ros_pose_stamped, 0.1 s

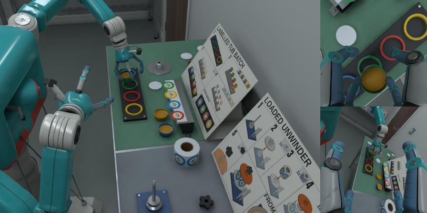R 357 -113 339, -1 95 -30, 98 -4 -17, 126, tips 0 -73 123, 72 0 123, 0 72 123, -72 0 123. L 428 344 86, 29 -17 -94, 22 -94 24, 75, tips 0 44 123, 43 0 123, 0 -44 123, -45 0 123. Base. Camera 573 -776 883, -1 75 -66, 100 3 2
right_pose: {position: {x: 0.3572, y: -0.1134, z: 0.3392}, orientation: {x: -0.616, y: -0.522, z: -0.375, w: 0.455}}
right_gripper: {position: 0.1261}
right_thumb: {thumb_x: 0.0000, thumb_y: -0.0725, thumb_z: 0.1232}
right_index: {index_x: 0.0724, index_y: 0.0000, index_z: 0.1233}
right_middle: {middle_x: 0.0000, middle_y: 0.0724, middle_z: 0.1233}
right_ring: {ring_x: -0.0724, ring_y: 0.0000, ring_z: 0.1233}
left_pose: {position: {x: 0.4285, y: 0.3438, z: 0.0865}, orientation: {x: 0.977, y: 0.127, z: 0.137, w: 0.107}}
left_gripper: {position: 0.0749}
left_thumb: {thumb_x: 0.0000, thumb_y: 0.0439, thumb_z: 0.1230}
left_index: {index_x: 0.0434, index_y: 0.0000, index_z: 0.1229}
left_middle: {middle_x: 0.0000, middle_y: -0.0444, middle_z: 0.1231}
left_ring: {ring_x: -0.0446, ring_y: 0.0000, ring_z: 0.1230}
base: {forward: 0.0000, left: 0.0000, turn_left: 0.000}

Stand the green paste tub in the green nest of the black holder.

right_pose: {position: {x: 0.3572, y: -0.1134, z: 0.3392}, orientation: {x: -0.616, y: -0.522, z: -0.376, w: 0.455}}
left_pose: {position: {x: 0.4313, y: 0.3444, z: 0.0816}, orientation: {x: 0.977, y: 0.127, z: 0.137, w: 0.107}}
left_gripper: {position: 0.0600}
left_thumb: {thumb_x: 0.0000, thumb_y: 0.0441, thumb_z: 0.1230}
left_index: {index_x: 0.0435, index_y: 0.0000, index_z: 0.1227}
left_middle: {middle_x: 0.0000, middle_y: -0.0370, middle_z: 0.1223}
left_ring: {ring_x: -0.0371, ring_y: 0.0000, ring_z: 0.1221}
